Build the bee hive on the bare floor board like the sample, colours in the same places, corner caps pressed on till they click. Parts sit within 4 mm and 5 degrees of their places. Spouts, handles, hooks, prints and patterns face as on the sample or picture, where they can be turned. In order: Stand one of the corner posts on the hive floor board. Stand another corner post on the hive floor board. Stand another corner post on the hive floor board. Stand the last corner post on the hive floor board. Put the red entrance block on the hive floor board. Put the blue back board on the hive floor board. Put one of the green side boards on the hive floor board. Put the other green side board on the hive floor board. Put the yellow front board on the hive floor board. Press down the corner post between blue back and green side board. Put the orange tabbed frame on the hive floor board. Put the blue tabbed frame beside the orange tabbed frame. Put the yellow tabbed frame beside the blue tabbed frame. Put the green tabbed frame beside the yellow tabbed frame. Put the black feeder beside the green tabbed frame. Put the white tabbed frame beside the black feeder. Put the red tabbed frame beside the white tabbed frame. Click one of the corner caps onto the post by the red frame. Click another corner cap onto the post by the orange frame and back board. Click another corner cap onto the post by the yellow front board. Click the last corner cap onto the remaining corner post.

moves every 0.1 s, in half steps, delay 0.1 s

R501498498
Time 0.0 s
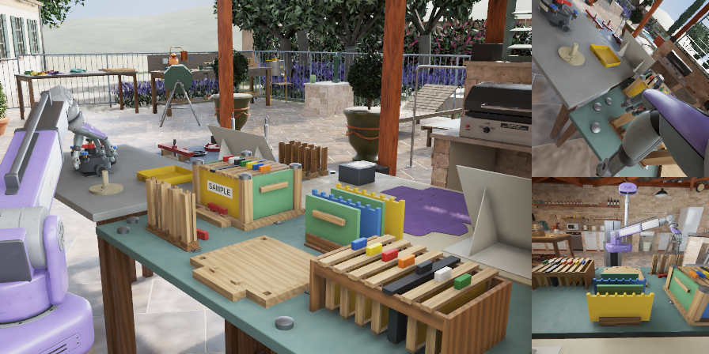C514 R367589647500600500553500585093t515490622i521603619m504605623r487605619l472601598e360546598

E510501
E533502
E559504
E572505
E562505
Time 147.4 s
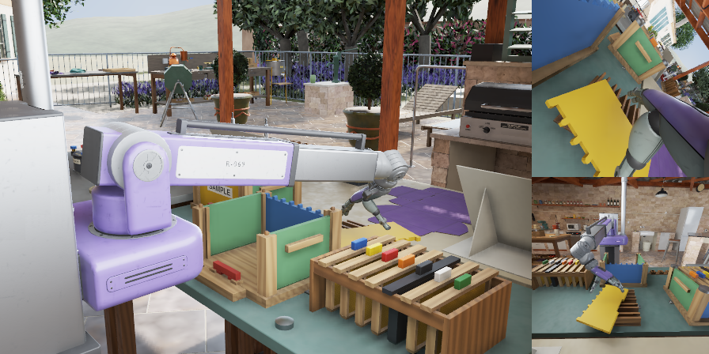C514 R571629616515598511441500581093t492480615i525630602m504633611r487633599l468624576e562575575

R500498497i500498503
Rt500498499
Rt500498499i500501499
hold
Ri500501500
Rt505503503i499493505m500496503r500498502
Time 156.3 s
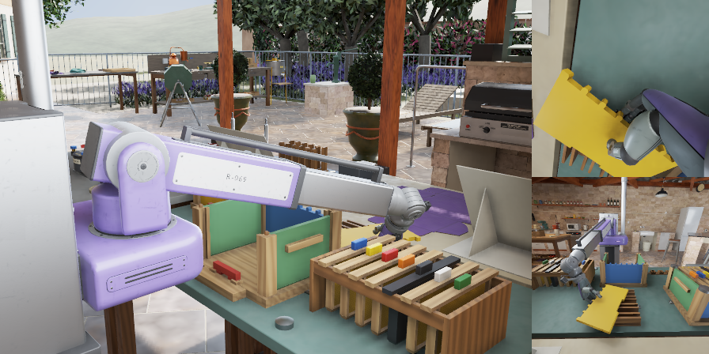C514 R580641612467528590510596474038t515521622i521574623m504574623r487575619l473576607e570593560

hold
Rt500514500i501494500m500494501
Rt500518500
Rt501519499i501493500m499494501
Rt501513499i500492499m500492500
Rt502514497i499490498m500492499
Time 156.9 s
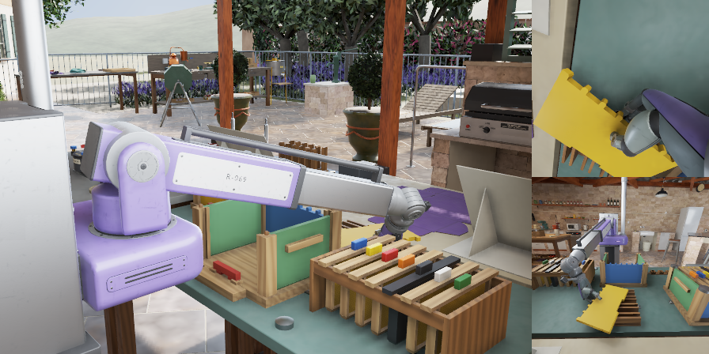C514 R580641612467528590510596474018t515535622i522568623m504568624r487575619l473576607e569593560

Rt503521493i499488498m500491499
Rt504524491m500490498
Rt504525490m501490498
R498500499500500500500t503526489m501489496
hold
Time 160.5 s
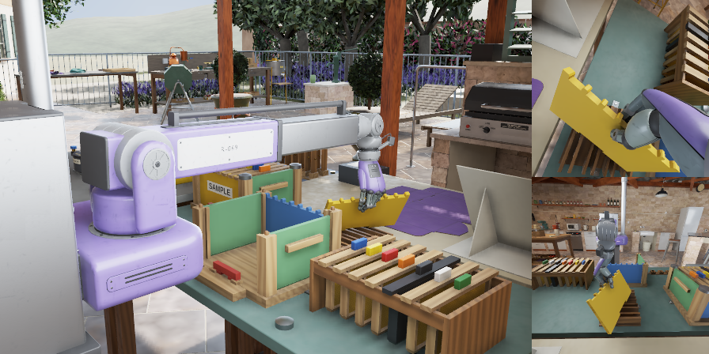C514 R575615627483586549530552420007t515540624i522562623m504561624r487575619l473576607e554557604

R495490512487500497500
R496492507490500497500
R497494503
hold
hold
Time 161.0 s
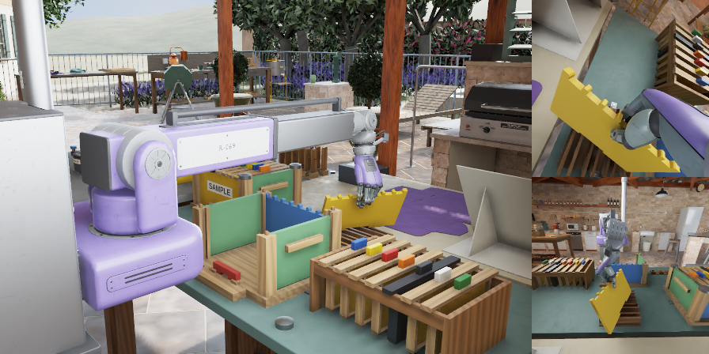C514 R574614630485590541531544416007t515540624i522562623m504561624r487575619l473576607e552555612

hold
R500492497497500500500
R500486497493498496500
R498478499487496494500
R496474499484496494500
R496470499482496493500
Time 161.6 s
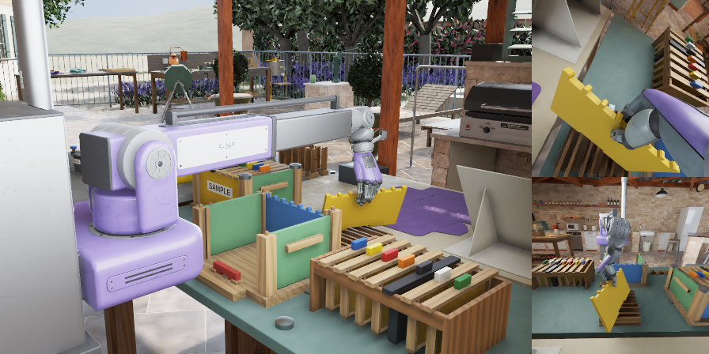C514 R573611629487593535534538414007t515540624i522562623m504561624r487575619l473576607e551554615

R497470497482494493500
R497470497482494493500
R497470497482494493500
R496470499481494492500
R494470498481494492500
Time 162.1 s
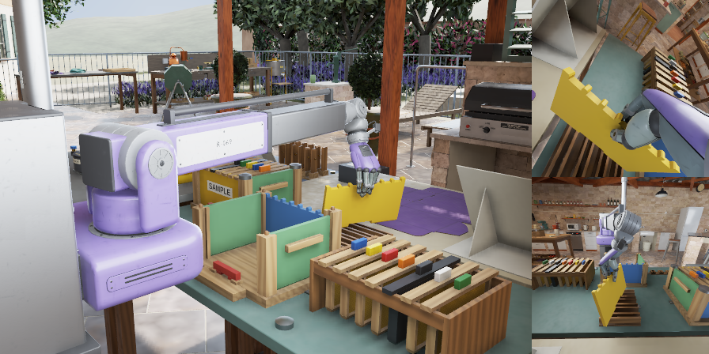C514 R573605629491598520539522411007t515540624i522562623m504561624r487575619l473576607e548550622

R493468496482492490500
R491464495484488491500
R487458494488482492500
R485454493493476496500
R482452490495472496500
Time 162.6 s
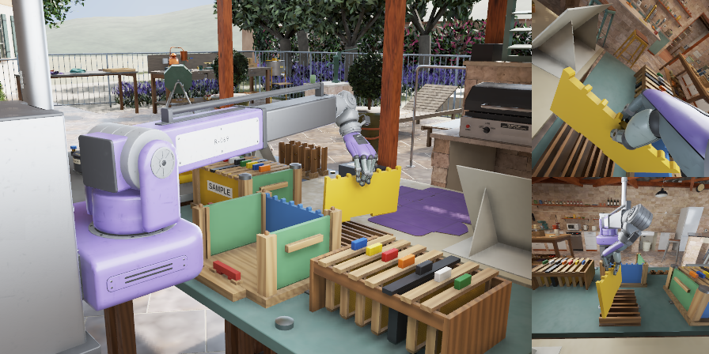C514 R571597628497600506550507414007t515540624i522562623m504561624r487575619l473576607e541546627

R481452489497470497500
R481452489498470499500
R481450489498468499500
R479452490498468499500
R478452489497470497500
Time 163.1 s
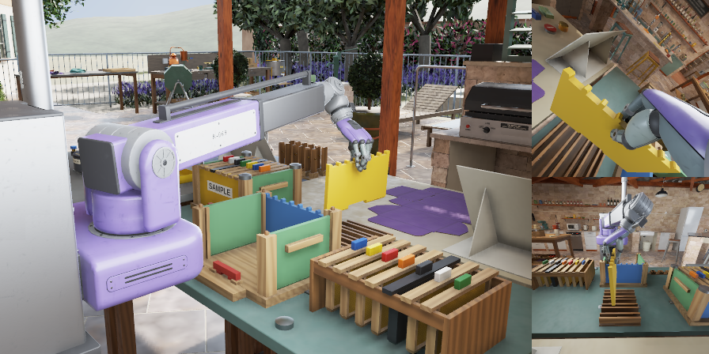C514 R566586626497600503570504429007t515540624i522562623m504561624r487575619l473576607e532537621

R481452489498470496500
R481452489500470497500
R481452489500470497500
R479454487498470499500
R481456489498472499500
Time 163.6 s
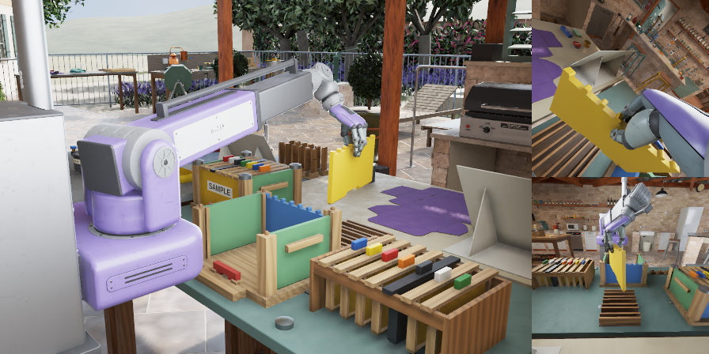C514 R562575624499600501586501449007t515540624i522562623m504561624r487575619l473576607e523529614

R484462491498478499500
R488472492500484497500
R492480493501490498500
hold
R500494497500498500500
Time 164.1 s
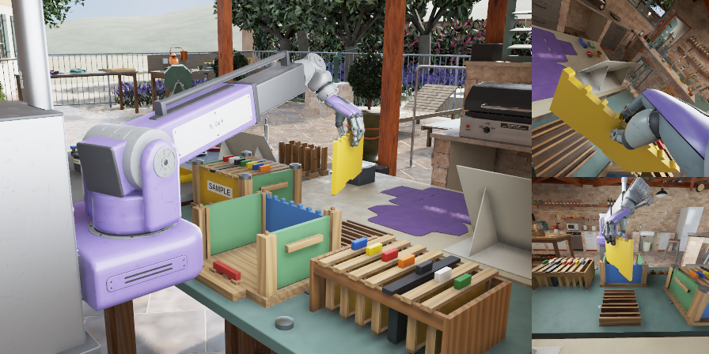C514 R559568623500600500593500463007t515540624i522562623m504561624r487575619l473576607e518523609

hold
hold
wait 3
R500496494
hold
hold
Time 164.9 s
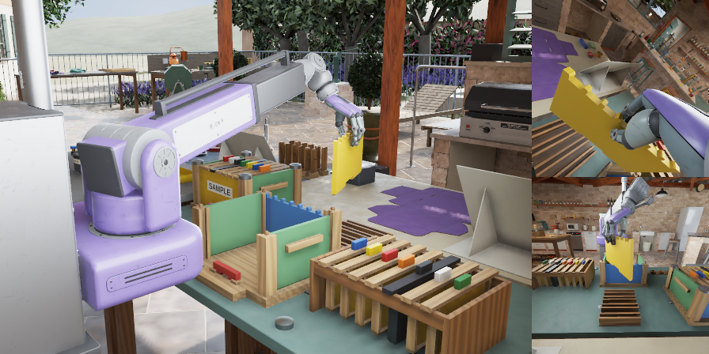C514 R559568623500600500593500463007t515540624i522562623m504561624r487575619l473576607e518523608

hold
R500488497
R500480497
R498476496
R498480496
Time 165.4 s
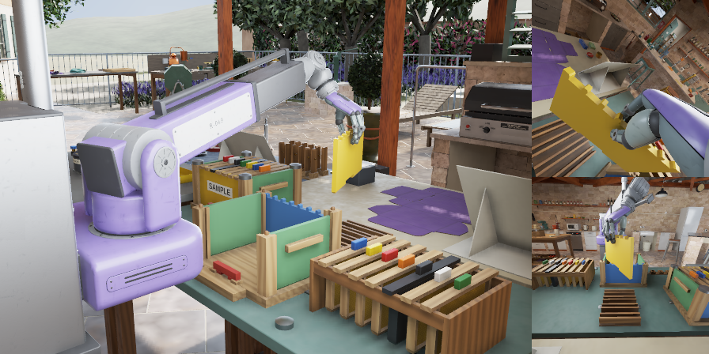C514 R559567623500600500593500463007t515540624i522562623m504561624r487575619l473576607e518521608

R500486497
hold
hold
hold
B499500500
B494500500
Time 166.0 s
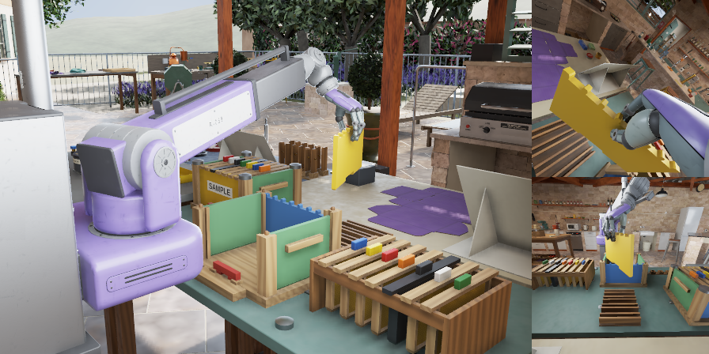C514 R559565623500600500593500463007t515540624i522562623m504561624r487575619l473576607e518520608

B483499500
R498494493 B469499500
B457498500
B448498500
B439497500
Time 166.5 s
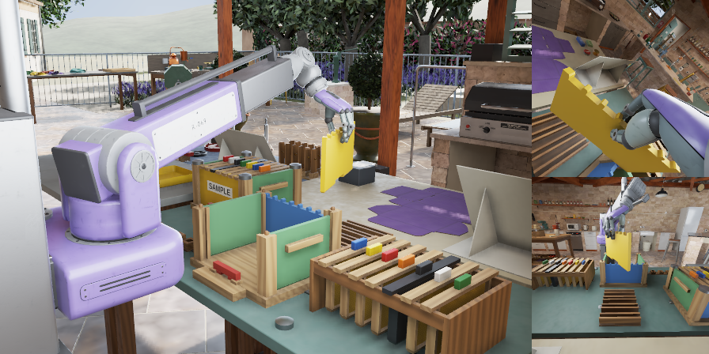C514 R548565613500600500593500463007t515540624i522562623m504561624r487575619l473576607e509519600

B435497500
B433496501
B433497501
B436497500
B441497500
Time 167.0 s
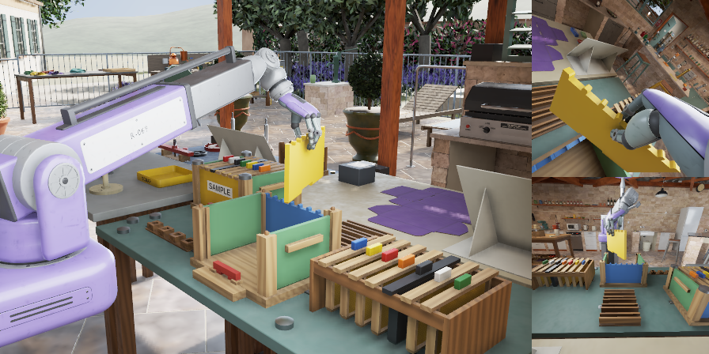C514 R524565590500600500593500464007t515540624i522562623m504561624r487575619l473576607e485519578

B450497500
B461498500
B473499500
B486500500
hold
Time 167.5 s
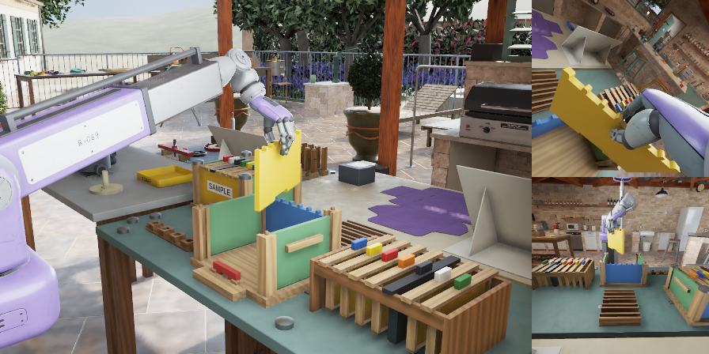C514 R508564575500600500593500464007t515540624i522562623m504561624r487575619l473576607e468520561

hold
hold
hold
hold
R495498496500496500500
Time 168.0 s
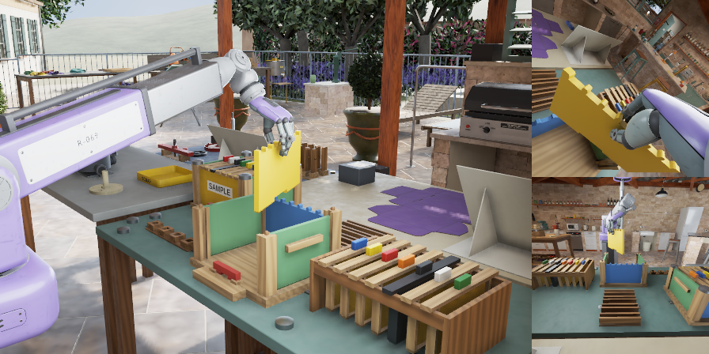C514 R508565575500600500593500463007t515540624i522562623m504561624r487575619l473576607e467520561

R490498494500490500500
R480500493500480500500
R471502491500470500500
R464504490500462500500
R461506487500458500500
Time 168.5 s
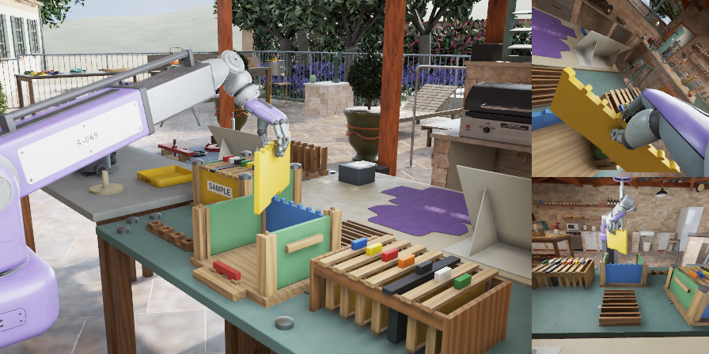C514 R504566575500600499598500478007t515540624i522562623m504561624r487575619l473576607e463520557

R459506489500458500500
R459506489498456499500
R458506490498456499500
R459506489500456500500
R459506489500458500500
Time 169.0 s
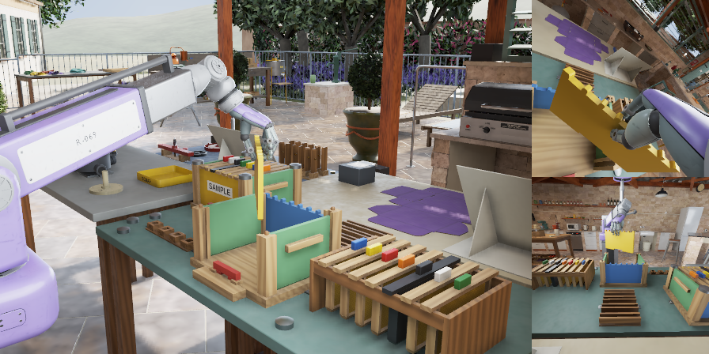C514 R494568573501600498599499515007t515540624i522562623m504561624r487575619l473576607e454523546

R459506489500456500500
R457506489500456500500
R459506489500458500500
R459506489501460498500
R464506490501462498500
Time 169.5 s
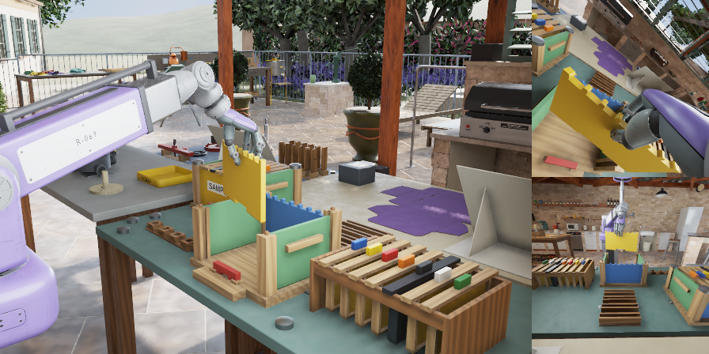C514 R484570571502600498587499549007t515540624i522562623m504561624r487575619l473576607e448525535

R471504491500468500500
R478502492502474501500
R484500494502480501500
R488500495500488500500
hold
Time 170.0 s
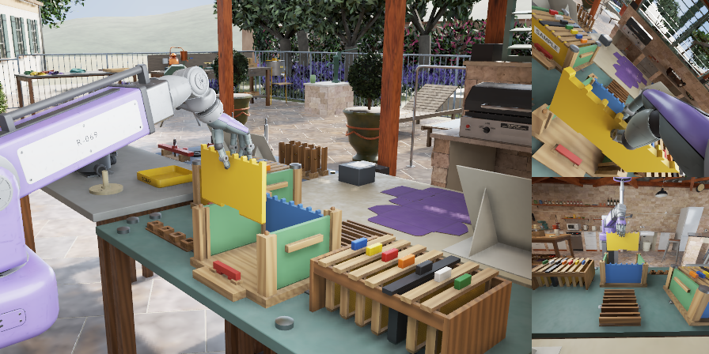C514 R478572570503600499573498568007t515540624i522562623m504561624r487575619l473576607e445527528

R497498497500498500500
hold
hold
hold
R501504496503500503500
R502510494506500505500
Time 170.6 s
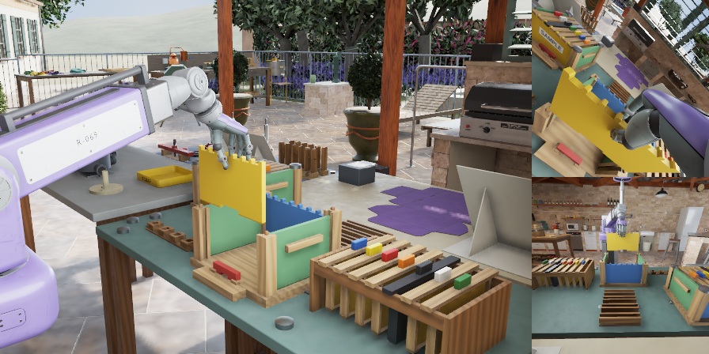C514 R477572570503600499572498569007t515540624i522562623m504561624r487575619l473576607e445527527

R504516495
R503516497503498503500
hold
R500502497502500501500
hold
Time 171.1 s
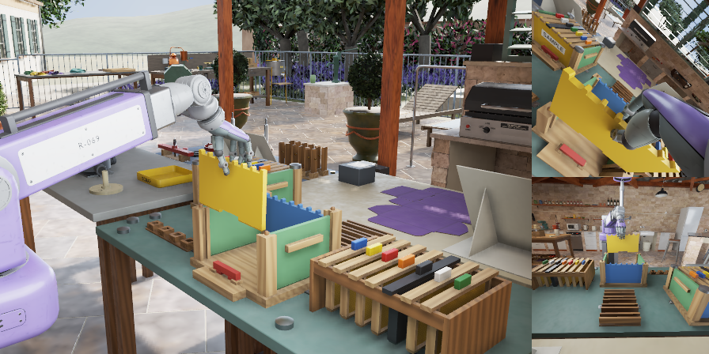C514 R478576570501600502572498570007t515540624i522562623m504561624r487575619l473576607e446531526

hold
hold
R500500497
R500502497501502498500
R500506497
R500508497
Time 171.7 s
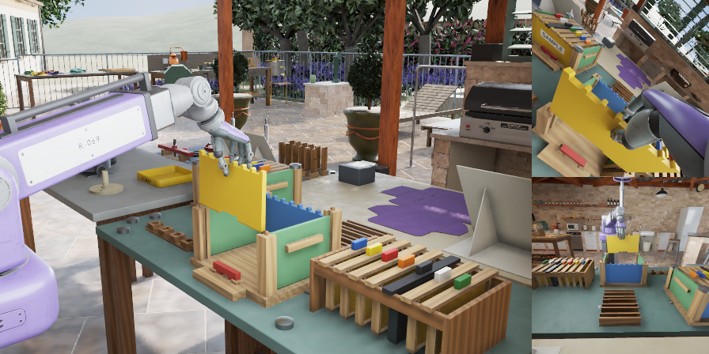C514 R477576570501600503573498569007t515540624i522562623m504561624r487575619l473576607e446531526

R501508496
R501508496
R504506493
R507504492
R505504494
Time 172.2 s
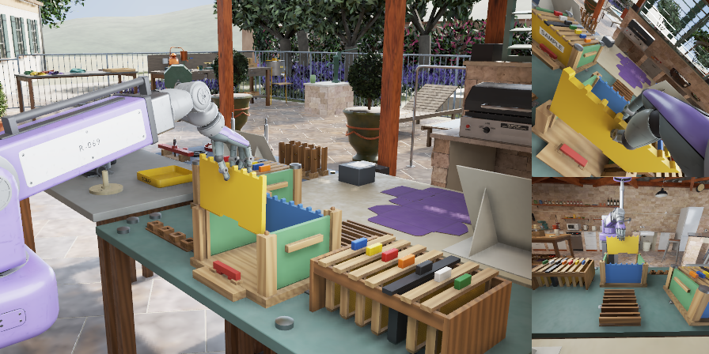C514 R478579569501600503573497569007t515540624i522562623m504561624r487575619l473576607e446533525

R501506496
R500510497
R500510497
hold
R500500497
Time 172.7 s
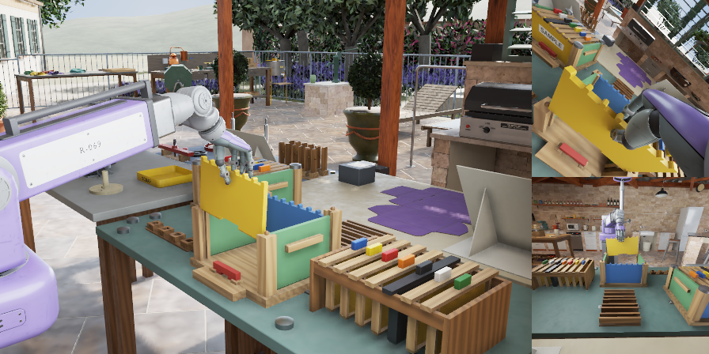C514 R478582569501600503573497569007t515540624i522562623m504561624r487575619l473576607e446535525

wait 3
R500486497
R500476497
R500464497
R500460497
R500462497
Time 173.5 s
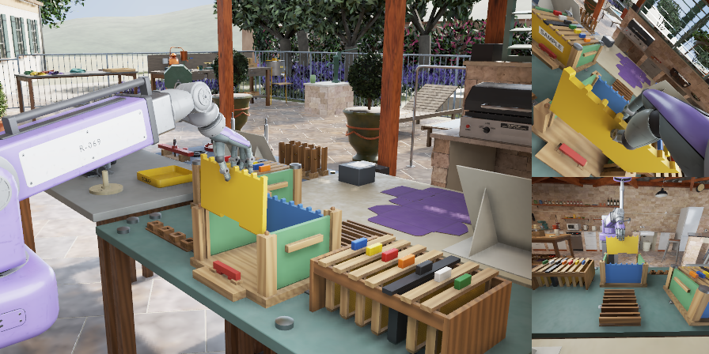C514 R478578569501600503573497569007t515540624i522562623m504561624r487575619l473576607e446533525

R500470497
hold
R501492498
hold
hold
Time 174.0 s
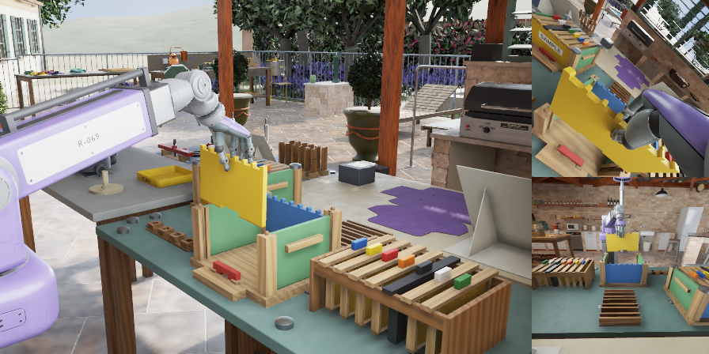C514 R478573569501600503573497569007t515540624i522562623m504561624r487575619l473576607e446528525

hold
R498502499498498499500
R497508500
R496512502
R497510500498500499500
R501506498
